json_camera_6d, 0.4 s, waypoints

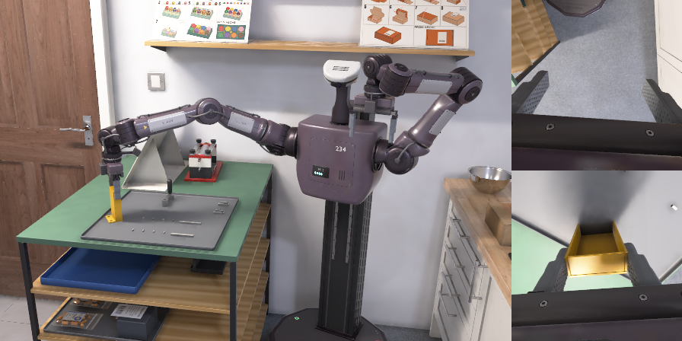R -504 80 1815, -1 95 32, 47 29 -84, 61. L 351 -106 1538, -1 94 33, 88 17 -45, 110. Base. Camera 779, 2 -95 -33
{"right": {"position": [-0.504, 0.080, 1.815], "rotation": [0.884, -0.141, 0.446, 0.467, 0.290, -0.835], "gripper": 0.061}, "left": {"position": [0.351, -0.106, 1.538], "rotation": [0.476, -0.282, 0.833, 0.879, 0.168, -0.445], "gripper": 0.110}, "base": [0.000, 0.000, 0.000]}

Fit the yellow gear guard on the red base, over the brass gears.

{"right": {"position": [-0.504, 0.074, 1.812], "rotation": [0.884, -0.143, 0.445, 0.468, 0.290, -0.835], "gripper": 0.052}, "left": {"position": [0.350, -0.106, 1.538], "rotation": [0.476, -0.281, 0.833, 0.879, 0.168, -0.446], "gripper": 0.110}, "base": [0.000, 0.000, 0.000]}
